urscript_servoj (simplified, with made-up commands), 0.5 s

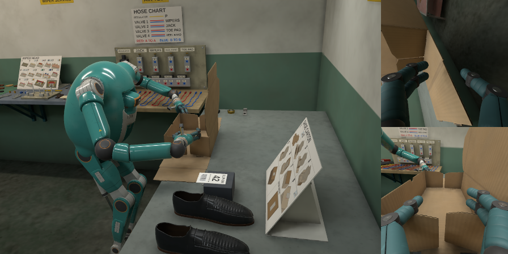R joints 45 51 -28 82 142 -69 -7, 491 -129 120, -3 100 -8, 99 4 9, 81, tips 0 -49 145, 12 49 147, -12 49 147. L joints -15 65 6 113 123 -40 -80, 355 322 17, 49 -71 -50, -29 41 -87, 59, tips 0 39 146, 12 -37 147, -12 -37 147. Torso joints 438. Base. Camera 867 -1546 735, -23 90 -37, 97 22 -6
right: servoj([0.7802, 0.8937, -0.4816, 1.4264, 2.4770, -1.1966, -0.1161])
right: rq_move(92)
right: set_thumb([0.000, -0.049, 0.145])
right: set_index([0.012, 0.049, 0.147])
right: set_middle([-0.012, 0.049, 0.147])
left: servoj([-0.2652, 1.1300, 0.1116, 1.9794, 2.1423, -0.6925, -1.3912])
left: rq_move(136)
left: set_thumb([0.000, 0.039, 0.146])
left: set_index([0.012, -0.037, 0.147])
left: set_middle([-0.012, -0.037, 0.147])
set_torso([0.438])
set_base([0.000, 0.000, 0.0000])

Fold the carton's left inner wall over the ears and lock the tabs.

right: servoj([0.7739, 0.8910, -0.4795, 1.4246, 2.4767, -1.1995, -0.1252])
right: rq_move(87)
right: set_thumb([0.000, -0.051, 0.145])
right: set_middle([-0.012, 0.048, 0.146])
left: servoj([-0.1542, 1.2527, 0.1843, 1.9548, 2.2313, -0.8055, -1.3031])
left: rq_move(128)
left: set_thumb([0.000, 0.041, 0.146])
left: set_index([0.012, -0.039, 0.147])
left: set_middle([-0.012, -0.039, 0.147])
set_torso([0.437])
set_base([0.000, 0.000, -0.0002])
